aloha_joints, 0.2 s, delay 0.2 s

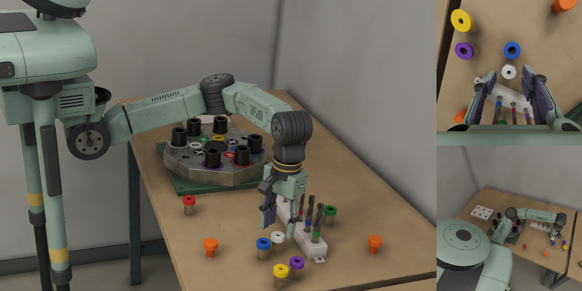R joints 8 104 82 89 76 98 62, 543 -440 75, 0 0 -100, -33 95 0, 50. Torso joints 607. Base. Camera -100 -1281 787, 44 78 -44, 88 -46 5
[0.144, 1.824, 1.430, 1.547, 1.320, 1.717, 1.083, 0.42, 0.607, 0.000, 0.000, 0.000]

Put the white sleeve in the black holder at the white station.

[0.141, 1.804, 1.448, 1.564, 1.338, 1.695, 1.076, 0.09, 0.607, 0.000, 0.000, 0.000]
